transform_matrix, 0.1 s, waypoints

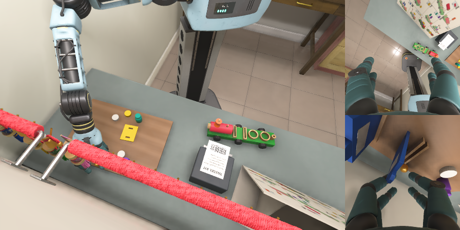R 465 -563 831, 57 -6 -82, -15 97 -17, 24, tips 19 -20 131, 19 20 131, -19 20 131, -19 -20 131. L 539 205 1262, 0 0 -100, 0 -100 0, 112, tips 19 66 131, 19 -66 131, -19 -66 131, -19 66 131. Base. Camera 694 -369 1463, -49 14 -86, 23 97 3
right matrix: -0.806 -0.146 0.574 0.465 -0.218 0.974 -0.058 -0.563 -0.551 -0.171 -0.817 0.831; gripper: 0.024; thumb: 0.019 -0.020 0.131; index: 0.019 0.020 0.131; middle: -0.019 0.020 0.131; ring: -0.019 -0.020 0.131
left matrix: 1.000 0.000 -0.001 0.539 0.000 -1.000 0.001 0.205 -0.001 -0.001 -1.000 1.262; gripper: 0.112; thumb: 0.019 0.066 0.131; index: 0.019 -0.066 0.131; middle: -0.019 -0.066 0.131; ring: -0.019 0.066 0.131
base: 0.000 0.000 0.000

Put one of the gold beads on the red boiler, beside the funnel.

right matrix: -0.809 -0.091 0.580 0.464 -0.109 0.994 0.004 -0.567 -0.577 -0.060 -0.815 0.824; thumb: 0.019 -0.021 0.131; index: 0.019 0.020 0.132; middle: -0.019 0.020 0.132; ring: -0.019 -0.021 0.132
left matrix: 1.000 0.001 -0.001 0.539 0.001 -1.000 0.000 0.206 -0.001 0.000 -1.000 1.262
base: 0.000 0.000 0.001
